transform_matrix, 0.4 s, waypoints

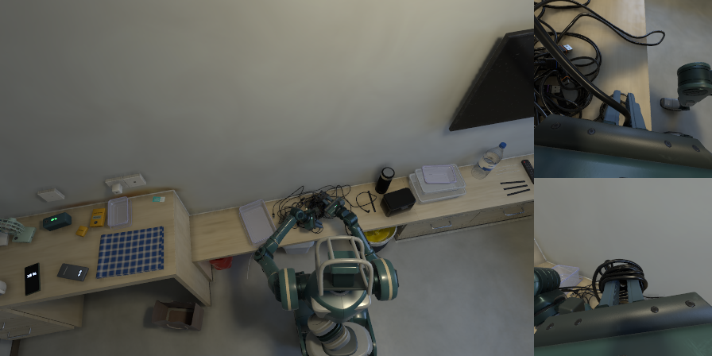R 573 -35 212, 81 58 -12, 59 -79 17, 14. L 473 -18 35, -9 -65 -75, -100 7 7, 11. Base. Camera -318 226 1998, 51 2 -86, -8 -99 -7
right matrix: -0.007 0.590 0.807 0.573 0.211 -0.788 0.578 -0.035 0.977 0.175 -0.119 0.212; gripper: 0.014
left matrix: -0.007 -0.996 -0.093 0.473 -0.754 0.066 -0.654 -0.018 0.657 0.066 -0.751 0.035; gripper: 0.011
base: 0.000 0.000 0.000

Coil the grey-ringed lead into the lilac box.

right matrix: -0.008 0.591 0.807 0.573 0.211 -0.788 0.579 -0.035 0.978 0.175 -0.118 0.212; gripper: 0.000
left matrix: -0.007 -0.996 -0.092 0.474 -0.754 0.066 -0.654 -0.018 0.657 0.065 -0.751 0.036; gripper: 0.024
